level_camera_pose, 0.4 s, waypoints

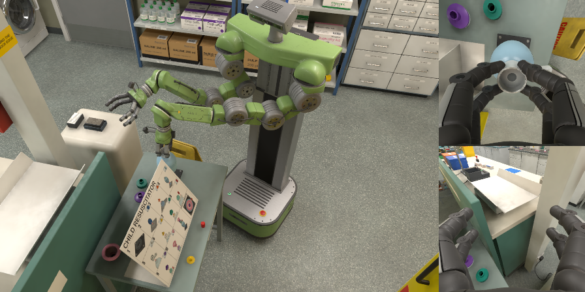R -444 1032 1128, -74 28 -62, -64 0 77, 108, tips 18 -62 146, 18 62 147, -18 62 147, -18 -62 147. L -243 1190 1050, -7 100 1, 12 0 99, 15, tips 20 14 144, 18 -17 144, -18 -17 146, -18 17 146. Base. Camera 1392, 0 74 67, 100 0 0
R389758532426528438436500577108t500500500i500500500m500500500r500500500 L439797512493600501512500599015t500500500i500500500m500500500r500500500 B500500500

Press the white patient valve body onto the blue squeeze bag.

Rt501500500i500499500 L439796513492600500512501599001t497465477i500549463m500550461r500450461
